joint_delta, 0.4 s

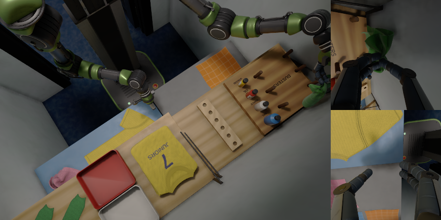R joints -42 -14 112 152 68 47, 366 -27 112, 0 0 -100, -100 1 0, 60, tips 0 -39 145, 12 38 147, -12 38 147. L joints 32 53 77 40 -59 150, 796 542 573, 65 -2 -76, 76 -2 65, 0, tips 0 -6 140, 12 -18 145, -12 -17 146. Torso joints 679. Base. Camera 664 -109 1376, -16 10 -98, 57 82 0

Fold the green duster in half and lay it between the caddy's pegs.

R500500500500500500501t500500500i500500500m500500500 Lt500485490i500515494m500516493 B500500500
